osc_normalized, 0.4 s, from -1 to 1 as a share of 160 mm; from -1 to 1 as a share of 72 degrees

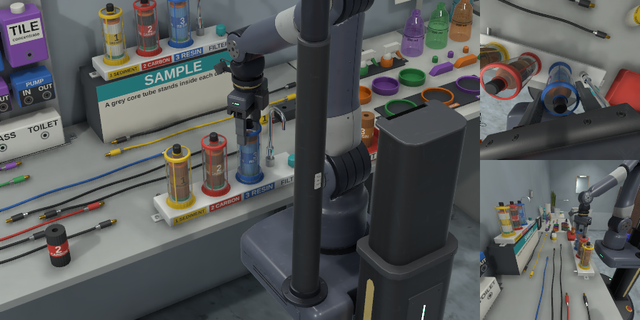R 336 36 951, 0 0 -100, 52 -85 0, 56. Base. Camera -965 821 1949, 70 -41 -58, -52 -86 -2

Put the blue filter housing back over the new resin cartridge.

[0.004, -0.003, -0.008, 0.000, 0.000, -0.115, -0.22, 0.000, 0.000, 0.000]
